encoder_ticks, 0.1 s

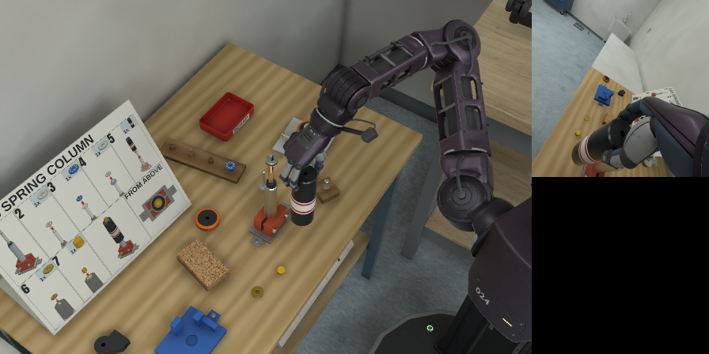R joints 58 132 -43 128 117 -57 5, 275 -390 264, 0 0 -100, 100 3 0, 41, tips 13 10 105, 20 65 105, 5 64 105, -9 35 47, -18 35 43. Torso joints 541. Base. Camera 752 194 1283, -33 -50 -80, -83 55 0
2710,3549,1563,3505,3376,1402,2107,41,13,10,105,20,65,105,5,64,105,-9,35,47,-18,35,43,541,0,0,2048

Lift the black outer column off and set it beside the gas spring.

2759,3545,1404,3572,3303,1492,2062,27,14,34,100,19,53,103,4,52,102,-9,35,47,-18,35,43,541,0,0,2048
